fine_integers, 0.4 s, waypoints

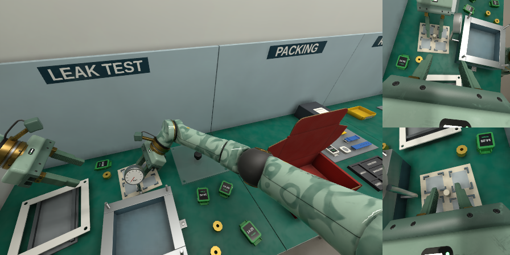R 568 47 31, -10 71 -70, 99 14 0, 38. L 514 184 169, -1 -64 -76, -100 1 0, 60. Base. Camera 166 -27 538, 74 -25 -63, -32 -95 0
56839,4689,3095,-16112,-18507,-6766,3775,51440,18423,16904,18083,-18178,6569,5979,0,0,0

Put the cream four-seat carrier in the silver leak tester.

56821,4654,2668,-16206,-18639,-6758,0,51429,18413,16909,18071,-18162,6597,5979,28,1,-1
